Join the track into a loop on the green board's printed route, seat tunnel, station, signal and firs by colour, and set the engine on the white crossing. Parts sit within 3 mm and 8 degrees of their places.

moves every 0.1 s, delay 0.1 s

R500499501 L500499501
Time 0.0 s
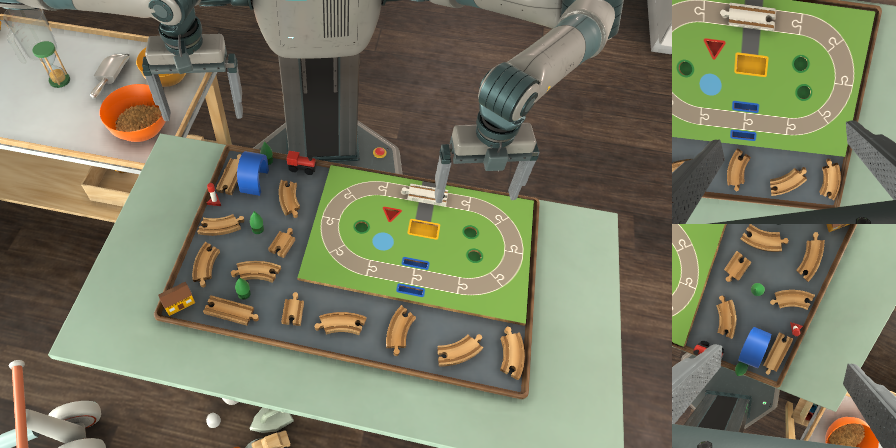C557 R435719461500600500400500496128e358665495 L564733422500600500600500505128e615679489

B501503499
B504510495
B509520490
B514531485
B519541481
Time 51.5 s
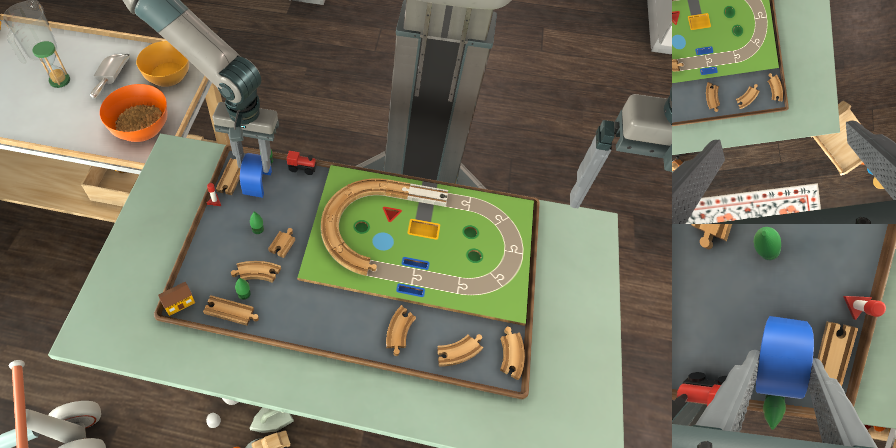C557 R452778475500600500402500522050e396667520 L595664367500600500598500478128e661611418

R508504491
hold
hold
hold
hold
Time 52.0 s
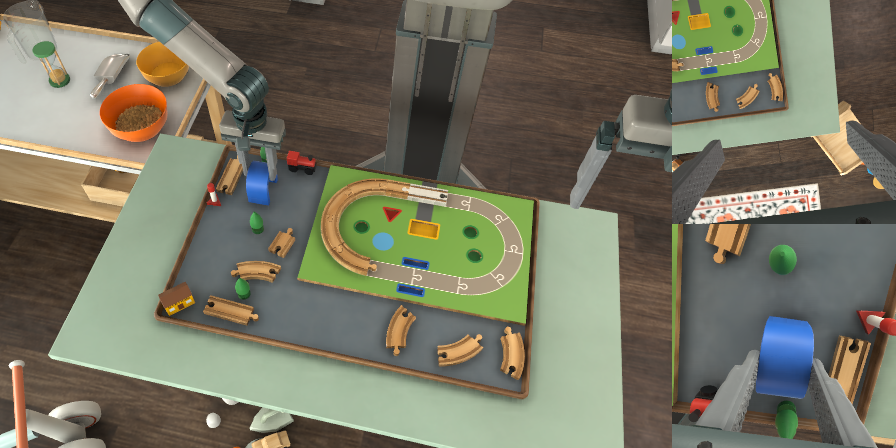C557 R455780472500600500402500522050e397669517 L595664367500600500598500478128e661611418

hold
R501501500
R501502501500500500512
R501502501
hold
hold
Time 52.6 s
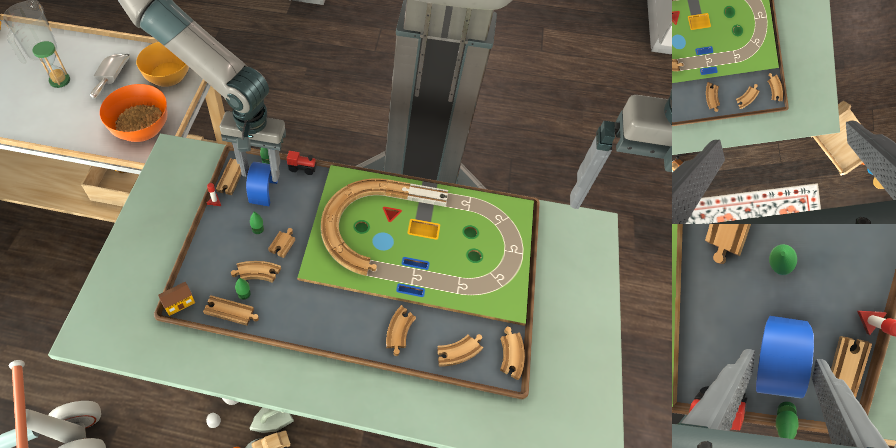C557 R455781472500600500402500522062e397669516 L595664367500600500598500478128e661611418

hold
R500495501
R500489501
R500479501
R500472501
R494474503
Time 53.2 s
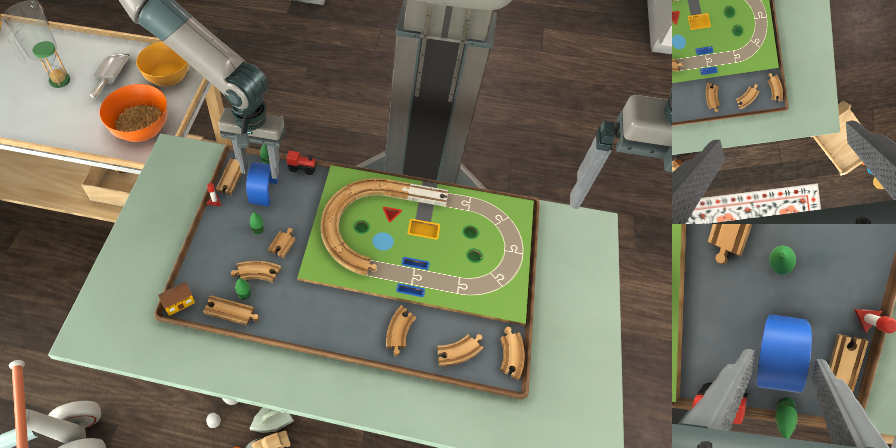C557 R455775472500600500402500522062e396667518 L595664367500600500598500478128e661611418

R486482506500501500494
R470491512500502500500
R458498516500503500500
R452505519
R456514518500503500500
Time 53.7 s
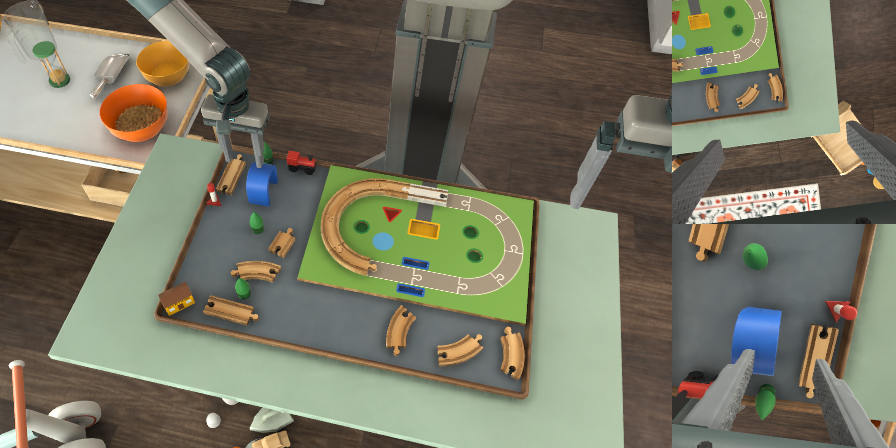C557 R442772476500600500403500524056e393660531 L595664367500600500598500478128e661611418

R469526513500502500494
R482536508
R493539503e503515484
R498537501e503515481
R501527501499500501500
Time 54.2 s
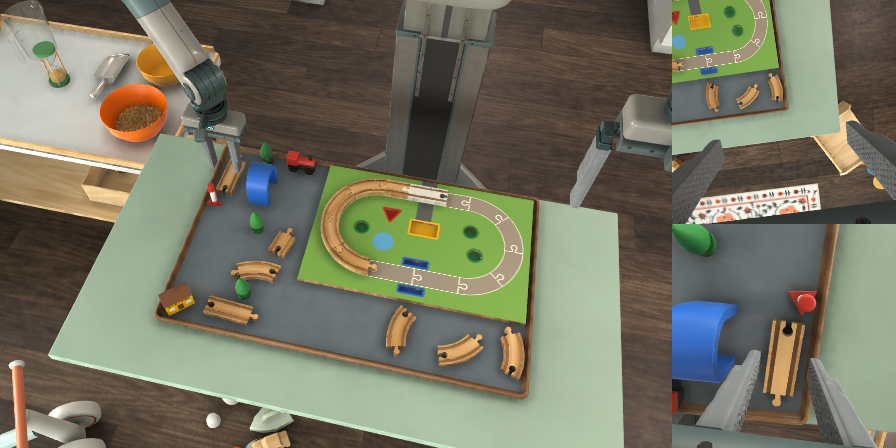C557 R434785479501600501403501526050e394663531 L594664366500600500598500478128e661610418

R501516501
R501507502
hold
hold
hold
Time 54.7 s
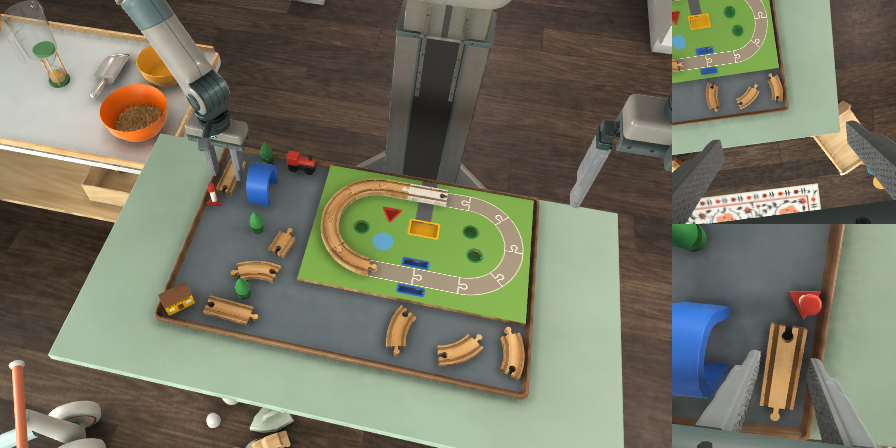C557 R434790480500600500403500526050e394665529 L595664367500600500598500478128e661610418

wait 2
R501502500
R501506500
R501512500
R501516501
R501515501
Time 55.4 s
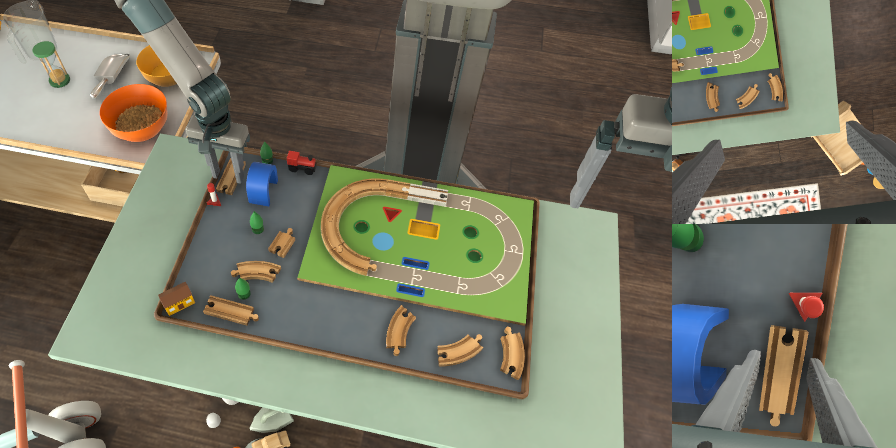C557 R434793480500600500403500526050e395667527 L595664367500600500598500478128e661610418

R501510501
hold
R501501501500500500460
R501500501500500500460
R501499501500500500461
